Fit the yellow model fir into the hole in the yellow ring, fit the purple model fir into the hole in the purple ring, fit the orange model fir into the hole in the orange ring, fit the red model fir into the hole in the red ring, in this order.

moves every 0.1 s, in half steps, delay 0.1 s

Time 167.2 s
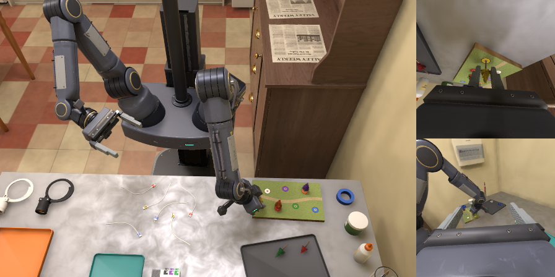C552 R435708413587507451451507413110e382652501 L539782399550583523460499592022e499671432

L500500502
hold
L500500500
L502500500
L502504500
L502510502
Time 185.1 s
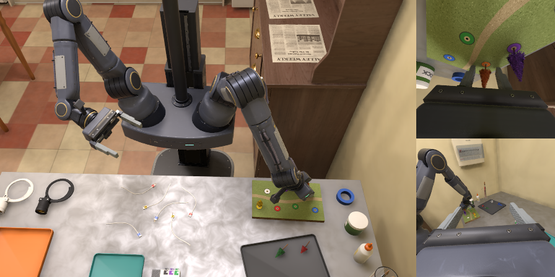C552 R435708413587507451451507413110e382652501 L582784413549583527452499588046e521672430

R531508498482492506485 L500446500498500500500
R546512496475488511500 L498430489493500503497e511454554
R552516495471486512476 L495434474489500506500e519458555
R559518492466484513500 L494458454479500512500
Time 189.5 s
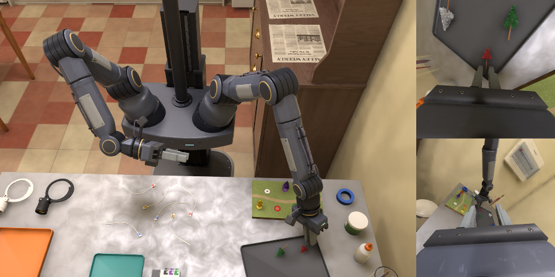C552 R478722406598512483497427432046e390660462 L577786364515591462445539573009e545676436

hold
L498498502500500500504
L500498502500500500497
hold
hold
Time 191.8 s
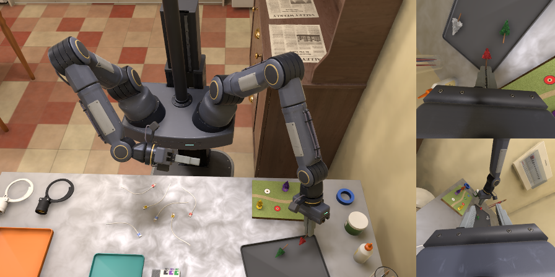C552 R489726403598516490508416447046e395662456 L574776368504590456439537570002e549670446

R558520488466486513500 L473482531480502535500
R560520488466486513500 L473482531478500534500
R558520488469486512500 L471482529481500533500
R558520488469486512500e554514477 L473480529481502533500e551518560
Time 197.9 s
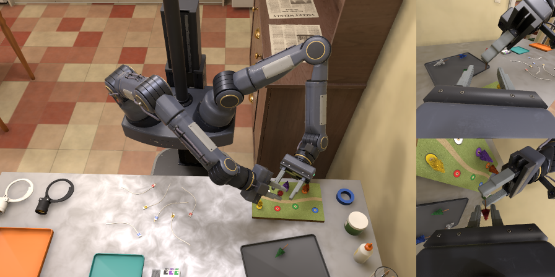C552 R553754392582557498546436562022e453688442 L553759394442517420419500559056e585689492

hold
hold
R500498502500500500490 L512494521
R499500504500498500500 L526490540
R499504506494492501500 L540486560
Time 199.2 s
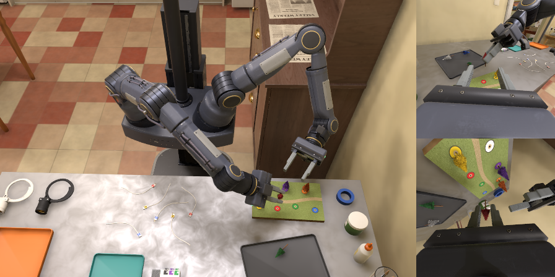C552 R554763393578563505526461588022e456694440 L565756410442517420419500559056e580682499

R500526508474474505500
R501524506474474505500
R499524506474474505500
R499524506474474507500
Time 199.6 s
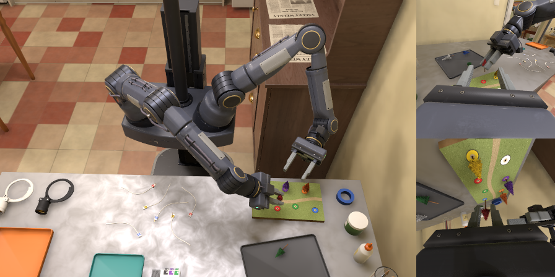C552 R555769394574567507509479597022e458698439 L565756410442517420419500559056e580682499

R501526506474474507500
R501526506474474505500
R501528504474476505500
R499534504483484503500
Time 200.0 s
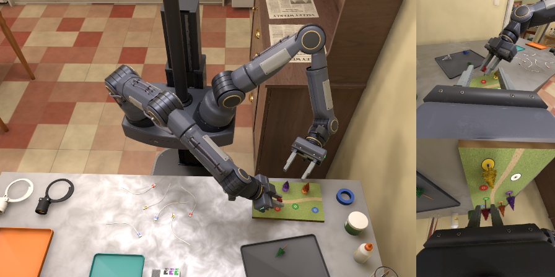C552 R555775395569572508491497600022e461702439 L565756410442517420419500559056e580682499

R499540504491492502500
R498528502
hold
hold
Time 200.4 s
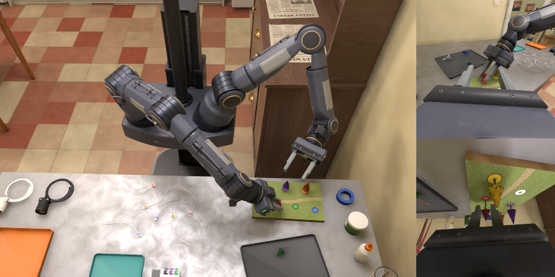C552 R555781395567573508485503599022e462706439 L565756410442517420419500559056e580682499

R497498503
hold
R499502504
R499506504
R499506504
hold
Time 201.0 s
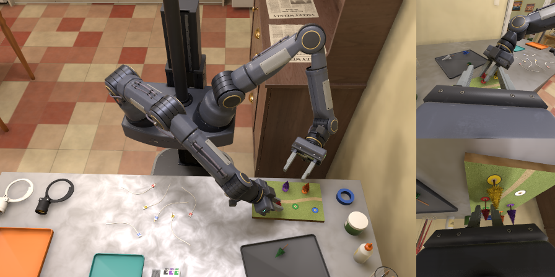C552 R555782396567573508485503599022e462706439 L565756410442517420419500559056e580682499

hold
R495500503 L500498502
R496500501
hold
R500502500
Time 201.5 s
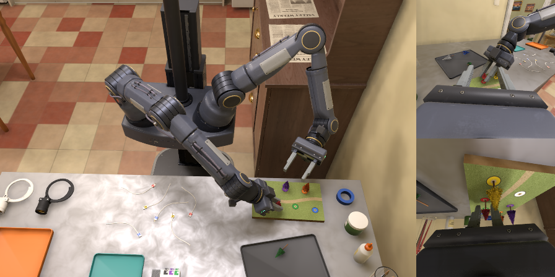C552 R555782396568573508485503599022e462706439 L565756410442517420419500559056e580682499

hold
R500506502
R500506502
R497506503
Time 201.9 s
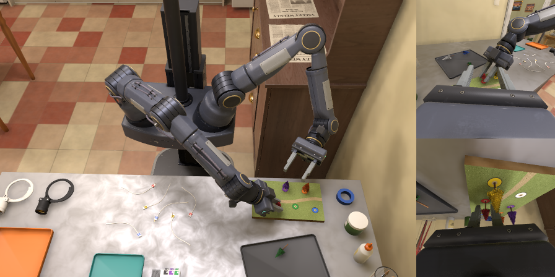C552 R555783395567574508485503599022e462707439 L565756410442517420419500559056e580682499

R497502503
hold
R498500502
hold
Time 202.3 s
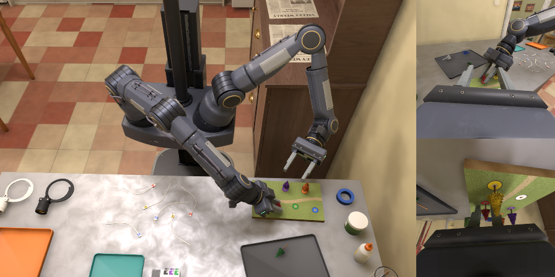C552 R555784395568573507486503599022e462707438 L565756410442517420419500559056e580682499

hold
hold
hold
hold
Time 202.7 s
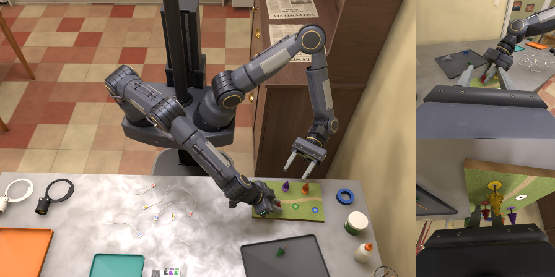C552 R555784395568573508485503599022e462708438 L565756410442517420419500559056e580682499

hold
hold
hold
hold
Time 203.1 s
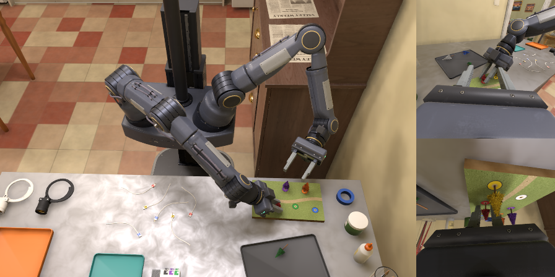C552 R555784395568573508485503599022e462708438 L565756410442517420419500559056e580682499

hold
R498500502498500500524
hold
hold
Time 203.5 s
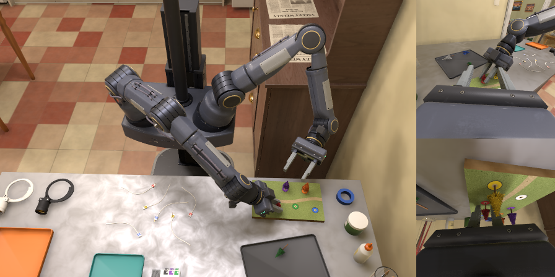C552 R555784395568573507485503599022e462707438 L565756410442517420419500559056e580682499

hold
hold
hold
hold
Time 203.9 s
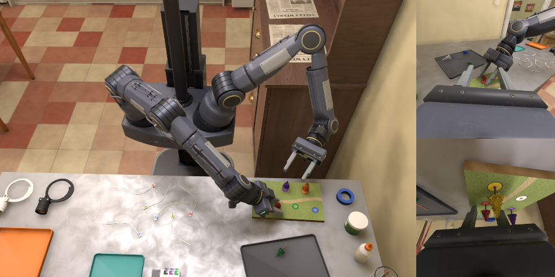C552 R555784395568573507485504599046e462708438 L565756410442517420419500559056e580682499

hold
hold
hold
hold
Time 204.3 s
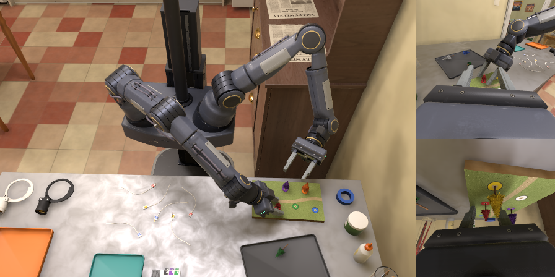C552 R555784395568573507485504599046e462707438 L565756410442517420419500559056e580682499

hold
hold
hold
R495474505
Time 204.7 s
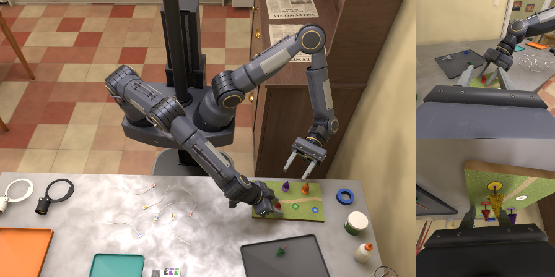C552 R555784395568573507485504599046e462707438 L565756410442517420419500559056e580682499

R486448509e493456513
R463434519
R440438530
R425440537
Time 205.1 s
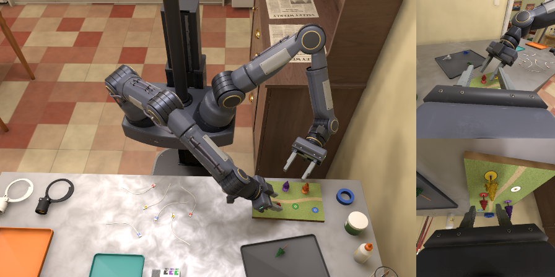C552 R552776397568573507485504599046e459699440 L565756410442517420419500559056e580682499

R422446541
R420450540
R420450540
R434460533
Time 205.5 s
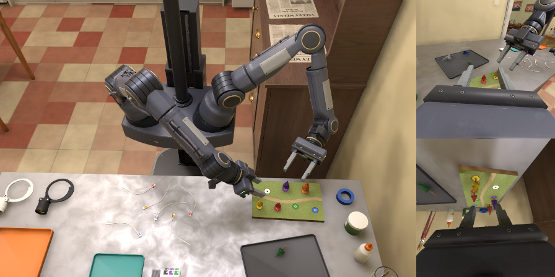C552 R536765405568573507486504599046e445680443 L565756410442517420419500559056e580682499

R454472525
R477486513
hold
R497498503
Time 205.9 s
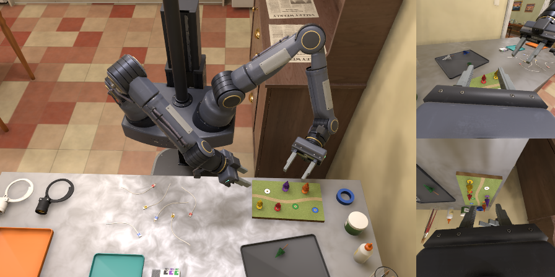C552 R526759410568573507486504599046e436672447 L565756410442517420419500559056e580682499

hold
hold
hold
hold
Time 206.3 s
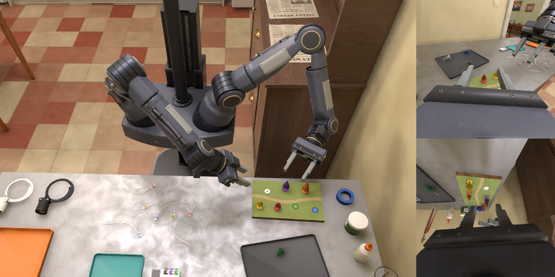C552 R526759410568573507485504599046e435672447 L565756410442517420419500559056e580682499

hold
hold
hold
hold
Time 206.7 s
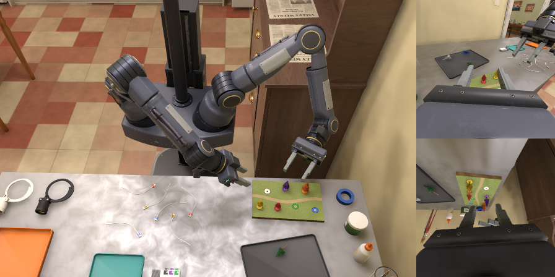C552 R526759410568573507485504599046e435672447 L565756410442517420419500559056e580682499

done
